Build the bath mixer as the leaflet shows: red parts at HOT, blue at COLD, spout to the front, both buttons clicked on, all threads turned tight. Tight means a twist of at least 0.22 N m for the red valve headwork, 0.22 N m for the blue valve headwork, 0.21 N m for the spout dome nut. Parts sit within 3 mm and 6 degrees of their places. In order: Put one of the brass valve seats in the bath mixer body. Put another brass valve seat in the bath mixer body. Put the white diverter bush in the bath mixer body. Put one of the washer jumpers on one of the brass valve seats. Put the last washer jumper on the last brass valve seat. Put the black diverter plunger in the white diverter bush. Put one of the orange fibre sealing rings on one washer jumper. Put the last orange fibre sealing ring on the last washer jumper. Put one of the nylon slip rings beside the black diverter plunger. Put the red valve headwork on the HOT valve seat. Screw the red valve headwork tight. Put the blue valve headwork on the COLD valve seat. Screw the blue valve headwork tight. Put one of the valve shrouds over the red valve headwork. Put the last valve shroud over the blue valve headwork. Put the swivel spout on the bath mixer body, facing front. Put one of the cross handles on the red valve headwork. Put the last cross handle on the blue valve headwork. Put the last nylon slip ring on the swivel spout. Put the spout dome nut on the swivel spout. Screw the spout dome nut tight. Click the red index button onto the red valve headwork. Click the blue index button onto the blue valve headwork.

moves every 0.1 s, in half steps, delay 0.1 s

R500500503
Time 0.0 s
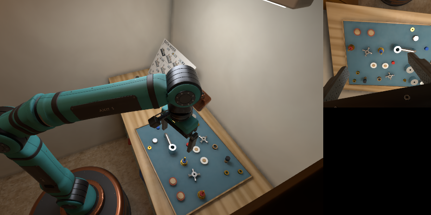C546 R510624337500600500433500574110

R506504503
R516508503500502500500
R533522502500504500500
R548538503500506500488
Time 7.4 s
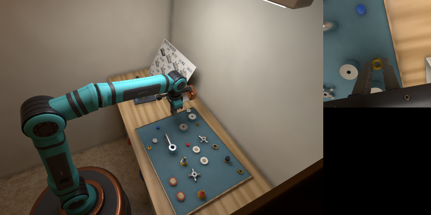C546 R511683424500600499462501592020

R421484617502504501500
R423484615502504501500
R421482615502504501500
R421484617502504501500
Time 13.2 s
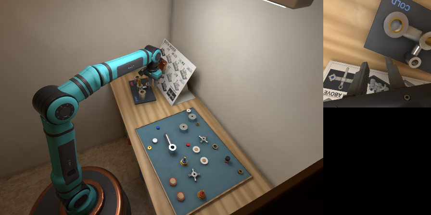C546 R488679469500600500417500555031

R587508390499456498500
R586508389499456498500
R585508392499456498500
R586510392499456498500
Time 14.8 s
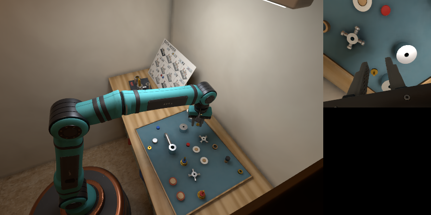C546 R549685393499600500400499510031

R586508391
R586508391
R586508391
R586510391
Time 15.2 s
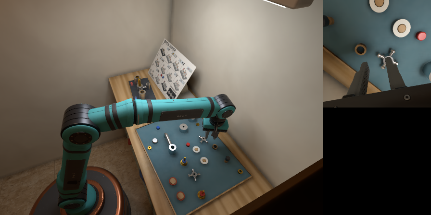C546 R564686374499600500400499510031

R588510391
R586510393
R580510398
R573510408
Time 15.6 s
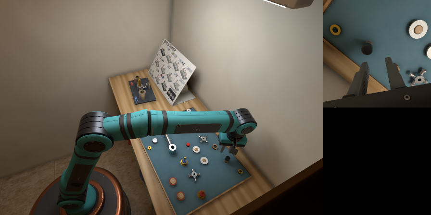C546 R579688356499600500400499510031

R561510422
R550512437
R534512456
R520510474
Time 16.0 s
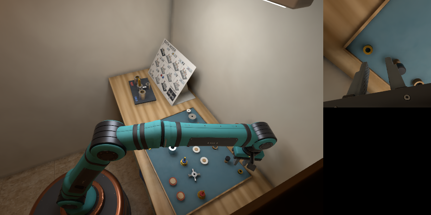C546 R590690342499600500400499510031

R509508489
hold
hold
hold
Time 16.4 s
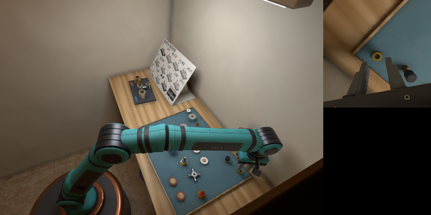C546 R592691340500600500400500510031

hold
R498498500
hold
R498496500
hold
R496498502
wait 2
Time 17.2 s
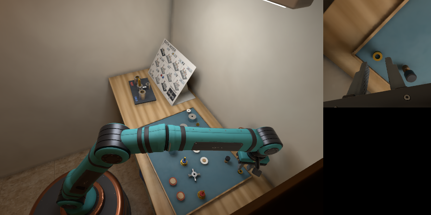C546 R592691340500600500400500510031

hold
R498508500
R498520500
R498532500
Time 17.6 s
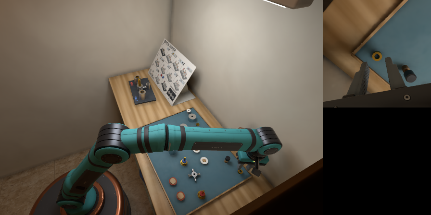C546 R592692340500600500400500510031

R498538500
R498536500
R496530500
R498520502
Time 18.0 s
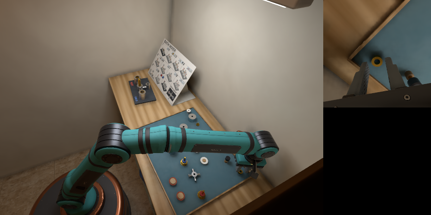C546 R592698340500600500400500510031

R498514502
hold
hold
hold
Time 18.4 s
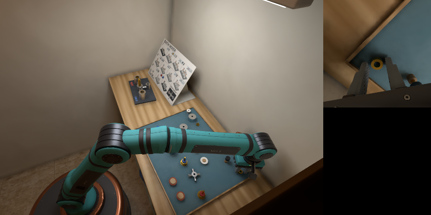C546 R592700340500600500400500510031

R498500500500500500479
hold
hold
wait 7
R496486500
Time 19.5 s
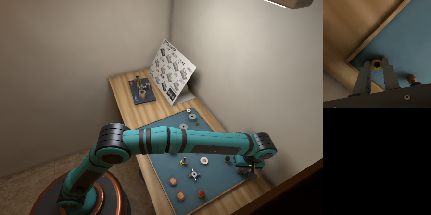C546 R592700340499600500400499510020

R494470505
R482446518
R465432536
R442432560
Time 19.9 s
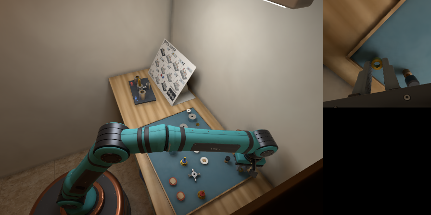C546 R589693342500600500400500510020

R422444580
R407462594
R402478600
R400488601
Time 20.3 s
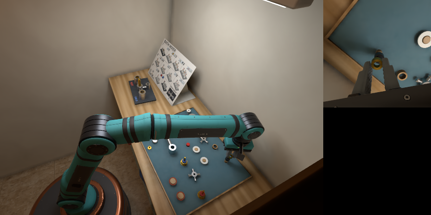C546 R575685357500600499400500510020

R400494601
R400494603502504500500
R400496603502508500500
R398496603502518500500
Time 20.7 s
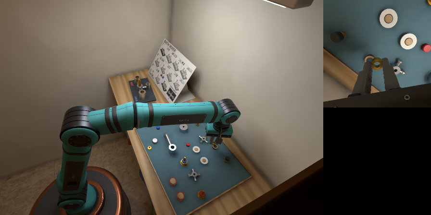C546 R558684375500600500401500512020

R400496603500528500500
R400496602500534500500
R400496603500536500500
R400496602502536501500
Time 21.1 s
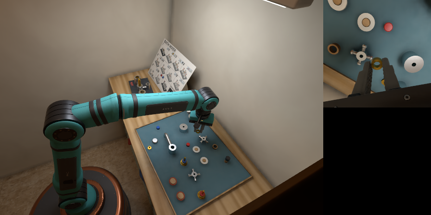C546 R541684392500600499404501530020

R398496603503536501500
R399496602503536501500
R399496603500536500500
R399496602500536500500
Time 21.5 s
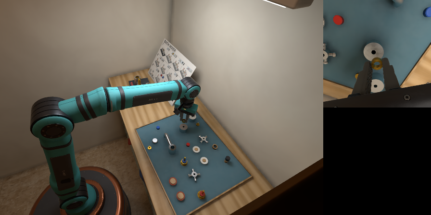C546 R524683410500600500413500550020

R400496603500538500500
R400496603503538501500
R400496603503536500500
R401496603501536502500
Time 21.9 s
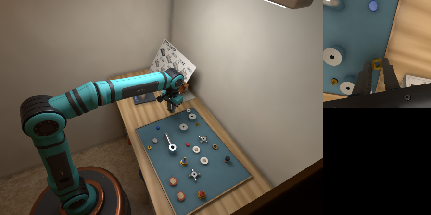C546 R507682428500600500426500568020

R400498604500536500500
R399498603500536500500
R400496603502536501500
R400496602502536501500
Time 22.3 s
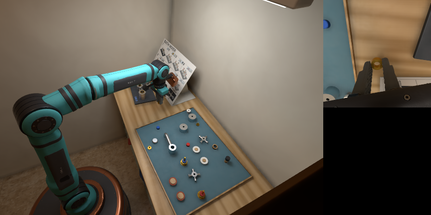C546 R490682445500600499443501582020

R402498602502536501500
R405500597500536500500
R413502589500536500500
R426504576502530501500
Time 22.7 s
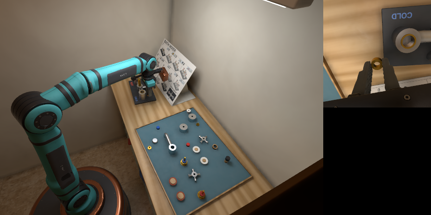C546 R474682462500600499462501593020

R441506560502522501500
R460510541
R476512524
R488510511500502500497
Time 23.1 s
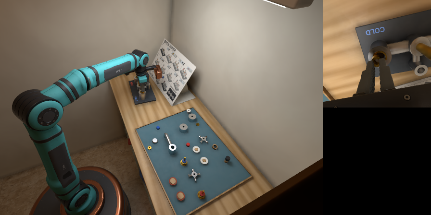C546 R466683470500600500471500596010

hold
R498502501500500500503
hold
hold
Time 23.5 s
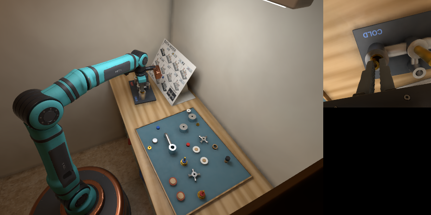C546 R465684471500600500472500596010

R498500501500500500522
hold
hold
hold
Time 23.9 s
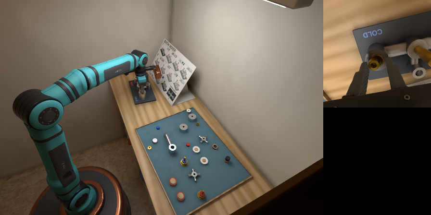C546 R465683471500600500472500596032

R501502498
R504502493
R507502490
R505506491
R501510496
